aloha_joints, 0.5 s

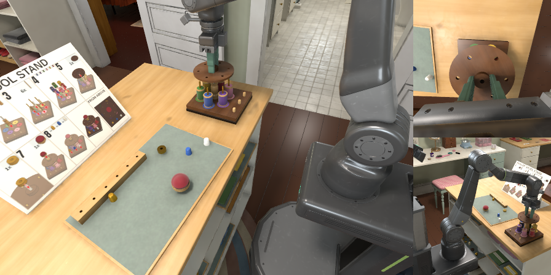R joints 9 30 79 -1 72 -14, 530 -152 157, 0 0 -100, 10 -100 0, 31. Torso joints 417. Base. Camera 225 498 541, 34 -62 -71, -90 -42 -6
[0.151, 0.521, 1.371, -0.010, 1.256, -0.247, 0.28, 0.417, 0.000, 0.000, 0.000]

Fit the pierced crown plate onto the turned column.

[0.152, 0.528, 1.383, -0.010, 1.236, -0.248, 0.20, 0.417, 0.000, 0.000, 0.000]
